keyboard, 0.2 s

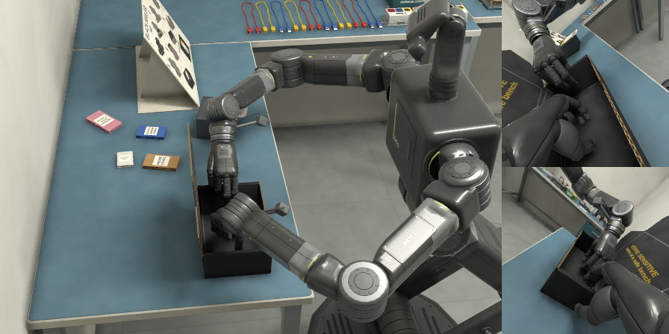R -39 1127 1232, 0 98 -20, 8 -20 -98, 29, tips 15 25 125, 24 69 125, 7 69 125, -10 42 61, -22 39 59. L -23 1158 1100, 0 100 0, 26 0 -96, 32, tips 16 -23 124, 23 -71 125, 7 -69 125, -10 -40 66, -22 -40 59. Base. Camera 1175, 1 64 77, 100 -1 0

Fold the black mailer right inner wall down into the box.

R> r5 s1 i1 x6 thumb 0 6 0 index 0 -3 1 middle 0 -3 0 ring 0 -1 -2 L> x3 thumb 0 -1 0
